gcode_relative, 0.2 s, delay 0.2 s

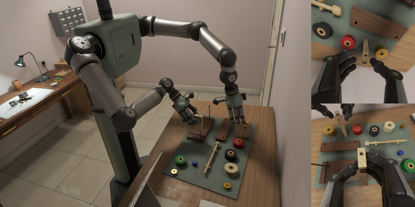R 484 -3 125, 66 -5 -75, -3 -100 4, 11, tips 0 -16 145, 23 13 146, 0 13 146, -23 13 146. L 675 71 126, 22 5 -97, -22 98 0, 32, tips 0 26 145, 23 -24 146, 0 -24 146, -23 -24 146. Base. Camera 814 -811 762, -49 71 -51, 86 49 -15

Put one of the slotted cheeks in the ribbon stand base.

T1 G91 G1 X-0.2 Y0.0 Z-11.5 A0.0 B0.0 C0.0 S0.0
T2 G91 G1 X0.0 Y0.0 Z0.0 A0.0 B0.0 C0.0 S31.9
